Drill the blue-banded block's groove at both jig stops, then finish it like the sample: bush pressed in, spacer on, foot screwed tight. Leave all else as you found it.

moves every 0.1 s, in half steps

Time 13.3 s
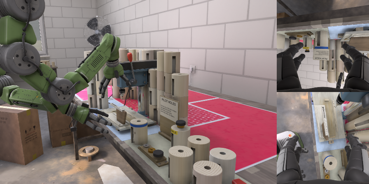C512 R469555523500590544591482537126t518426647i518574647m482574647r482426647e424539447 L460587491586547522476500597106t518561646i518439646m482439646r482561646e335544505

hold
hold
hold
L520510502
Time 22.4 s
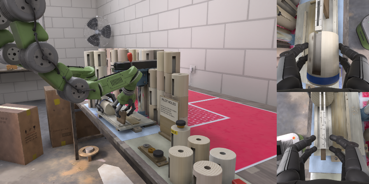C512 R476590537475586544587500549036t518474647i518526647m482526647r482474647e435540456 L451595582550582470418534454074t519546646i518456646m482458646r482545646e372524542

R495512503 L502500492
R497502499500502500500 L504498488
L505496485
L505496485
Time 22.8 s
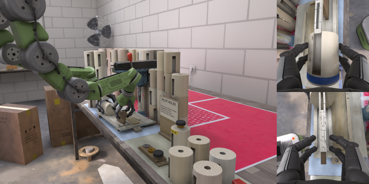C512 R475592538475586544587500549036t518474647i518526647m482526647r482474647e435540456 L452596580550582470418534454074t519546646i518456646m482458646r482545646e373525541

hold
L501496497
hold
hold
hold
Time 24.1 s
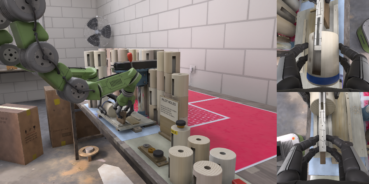C512 R475592538476586544587500548009t518488646i518512646m482512646r482487646e435540456 L457595572550581470418534454074t519546646i518456646m482458646r482545646e373526536

Rt500537473i500452458m500452458r500549457 L515496464
R499500498t500537471i500451454m500451454r500550454 L518496465
Ri500451454r500550454 L516498469
Rt500537472i500450454m500451454 L513496475
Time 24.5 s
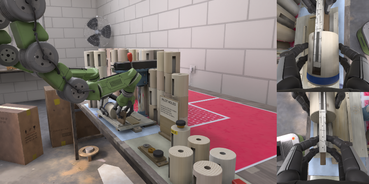C512 R475593538475586544587500549004t518490644i518511644m482510644r482490644e435540456 L460595566550581470418534454074t519546646i518456646m482458646r482545646e373527533

Ri500450453r500549454 L509496480
L506498484
hold
L500496493
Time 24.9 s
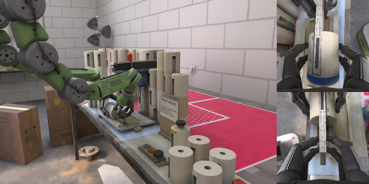C512 R475593537476586544587500549004t518490644i518511644m482510644r482490644e435540456 L462595562550581470418534454074t518546646i518456646m482458646r482545646e374527531

hold
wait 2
R496500500 L500498496t500484499i500524497m500524496r500475497
R497502499500502500500 Lt500499500i500500501m500500501r500500501
R499502498 Lt500501500i500499500m500499500r500501500
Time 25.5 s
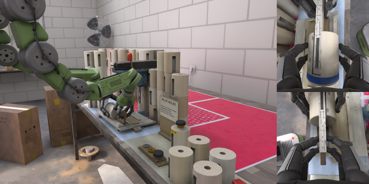C512 R475593537476586544588500548004t518490644i518511644m482510644r482490644e435540456 L462595562550581470418534454076t518547646i518455646m482457647r482546647e374528531

L501500497t500502500i500499500m500499500r500501500
R497502499 L501500497t500502500i500499500m500499500r500501500
L497494499t500502500i500498500m500498500r500501500
L484476508t500508500i500491500m500489500r500508500
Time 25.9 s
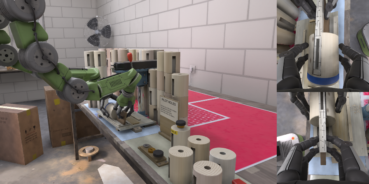C512 R475593537476586544588500548004t518490644i518511644m482510644r482490644e435540456 L462594562550581470418534454081t518550646i518453647m482454647r482549647e374527531

L470454519500498500500t500512500i500486500m500485500r500514500
L461440527497492499500t500508500i500488500r500515499
R498502501 L455434533496484500500r500506500
R503500512500500500500 L454438536491474501500i500498500m500498499r500500499
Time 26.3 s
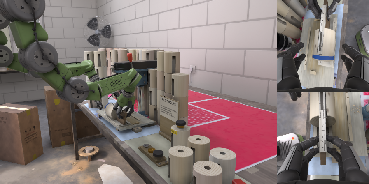C512 R475593537476586544588500548004t518490644i518511644m482510644r482490644e435540456 L453581569553580473423533446103t518560646i518440647m482440647r482563646e368526530

R512500526 L460444537490468499500r500497500
R524500534500500500500 L463450538488468500500
R534500535 L465450539488468500500
R540500534 L467448538490466499500
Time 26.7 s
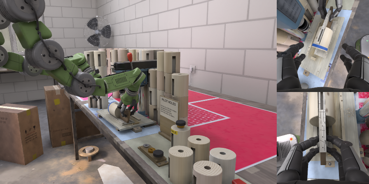C512 R480593544475586544587500549004t518490644i518511644m482510644r482490644e440536462 L446571576559578479437529428104t518560646i518440647m482440646r482560646e362524529

R538500530 L470446535490466499500
R528500525 L477444534490466499500e488490500
R517500520 L482442535490466499500e493488504
R506500517 L489438535489466498500e498482508
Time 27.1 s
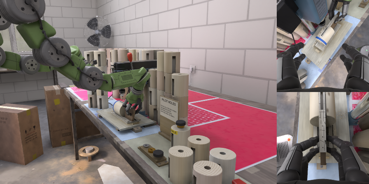C512 R487593550475586544587500549004t518490644i518511644m482511644r482490644e447531468 L441557586564576491461522411104t518560646i518440647m482440646r482560646e358521528

R498500515 L494436535489466498500e502478511
R492500514 L501434535490466499500e506478513
R491500515 L504432536490466499500
R495500510 L505432535490466499500
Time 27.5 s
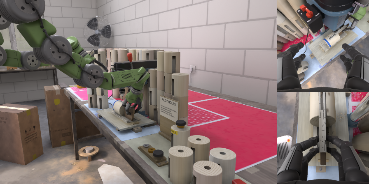C512 R486593553476586544587500549004t518490644i518510644m482510644r482490644e448529470 L441545593566575500482515403104t518560646i518440647m482440646r482560646e359516530

L508432535490466499500
L516434537490466499500
L527438539490468499500
L546454539492472498500
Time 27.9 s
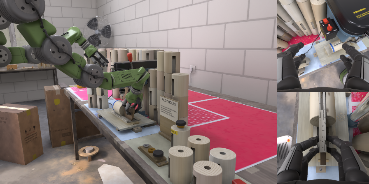C512 R486593553476586544587500549004t518490644i518510644m482510644r482490644e447529470 L446529603564576512510507401104t518560646i518440647m482440646r482560646e363509535

R498500504 L562470539493474500500
L573484537496480500500
L577494532497484499500
L579498531496484498500
